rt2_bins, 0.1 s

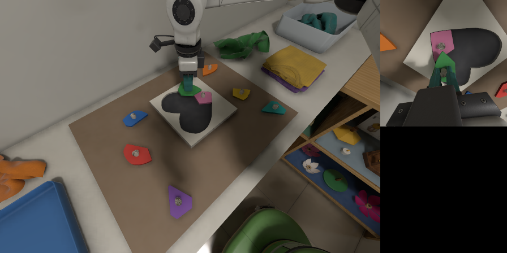R 781 -79 84, 1 0 -100, -79 62 -1, 16. Base. Head -40 60. Camera 493 152 434, 38 -32 -87, -64 -77 0

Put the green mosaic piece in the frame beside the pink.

0 121 128 127 129 129 99 254 128 128 128 128 128
